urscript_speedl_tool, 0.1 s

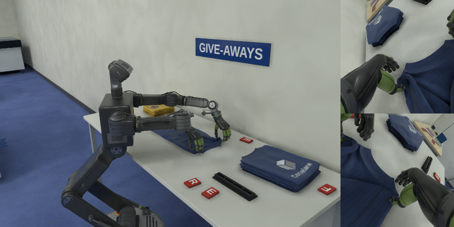R 131 790 1568, -3 100 3, 81 5 -59, 46, tips 15 17 124, 21 77 125, 4 77 125, -13 78 122, -28 80 109. L 305 787 1684, -5 100 6, -60 -8 79, 50, tips 15 -14 124, 21 -79 125, 4 -79 125, -13 -80 121, -27 -82 109. Base. Camera 828, -1 34 94, 100 3 0

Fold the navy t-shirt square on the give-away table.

speedl(in_tool([-0.001, 0.008, 0.047, -0.01, -0.01, 0.04]), a=5) # right
rq_move(133) # right
set_thumb([0.000, 0.000, 0.000]) # right
set_index([0.000, 0.000, 0.000]) # right
set_middle([0.000, 0.000, 0.000]) # right
set_ring([0.000, 0.000, 0.000]) # right
set_little([0.000, 0.000, 0.000]) # right
speedl(in_tool([0.002, -0.005, 0.048, -0.04, 0.01, 0.00]), a=5) # left
rq_move(123) # left
set_thumb([0.000, 0.000, 0.000]) # left
set_index([0.000, 0.000, 0.000]) # left
set_middle([0.000, 0.000, 0.000]) # left
set_ring([0.000, 0.000, 0.000]) # left
set_little([0.000, 0.000, 0.000]) # left
set_base([0.000, 0.000, 0.00])
